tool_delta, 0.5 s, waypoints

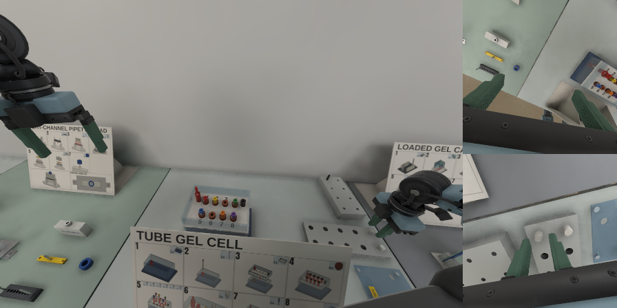R 485 508 261, 0 100 0, -11 0 -99, 30. L -366 205 292, 0 100 0, 99 0 17, 110. Base. Camera 1406, 0 60 80, 100 0 0

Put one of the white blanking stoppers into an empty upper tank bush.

R501498522 L500500500 B500500500
